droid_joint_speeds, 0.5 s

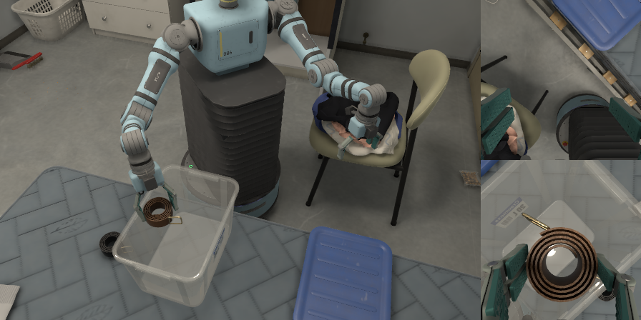R joints 36 44 79 44 -100 -9, 477 -460 290, 32 3 -95, 4 -100 -2, 85. L joints 66 0 45 0 -111 0, 552 211 299, 0 0 -100, 0 -100 0, 120. Torso joints 128. Camera 1195 -553 1216, -62 31 -72, 45 89 0

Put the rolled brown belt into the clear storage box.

[0.00, -0.11, 0.03, -0.11, 0.00, 0.04, 0.37, 0.00, 0.00, -0.01, 0.00, 0.00, 0.00, 0.00, 0.000]
